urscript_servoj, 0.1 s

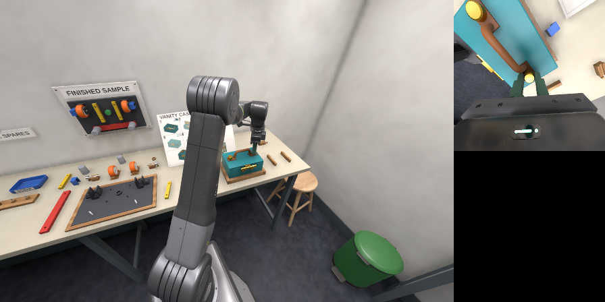R joints 49 42 64 0 74 83, 397 -483 123, 0 0 -100, 75 -66 0, 23. Torso joints 408. Base. Camera -93 -45 613, 69 -38 -61, -48 -87 0
servoj([0.8475, 0.7286, 1.1149, -0.0059, 1.2966, 1.4440])
rq_move(202)
set_torso([0.408])
set_base([0.000, 0.000, 0.0000])

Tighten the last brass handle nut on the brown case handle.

servoj([0.8468, 0.7299, 1.1125, -0.0054, 1.3005, 1.7326])
rq_move(167)
set_base([0.000, 0.000, 0.0001])
